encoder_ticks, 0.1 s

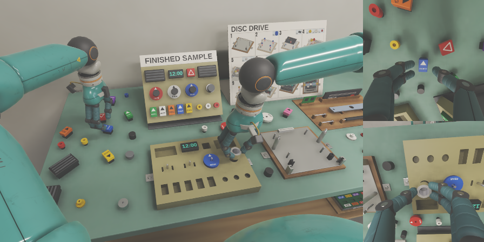R joints 135 60 -90 120 107 -79 -4, 414 -80 866, -1 -1 -100, 1 100 -1, 22, tips 0 -20 145, 12 17 146, -12 19 147. L joints 130 68 -103 74 -69 81 6, 624 294 856, 0 0 -100, 92 -40 0, 35, tips 0 27 145, 12 -26 147, -12 -26 147. Torso joints 337. Base. Camera 69 153 1319, 73 -16 -67, -20 -98 1
3582,2734,1027,3417,3266,1146,2007,22,0,-20,145,12,17,146,-12,19,147,3531,2824,881,2886,1259,2965,2114,35,0,27,145,12,-26,147,-12,-26,147,337,0,0,2048

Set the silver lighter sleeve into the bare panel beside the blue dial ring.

3579,2738,1028,3420,3264,1151,2006,7,0,-11,142,12,12,144,-12,12,144,3530,2823,881,2886,1258,2964,2115,35,0,26,145,12,-26,147,-12,-25,147,337,0,0,2048
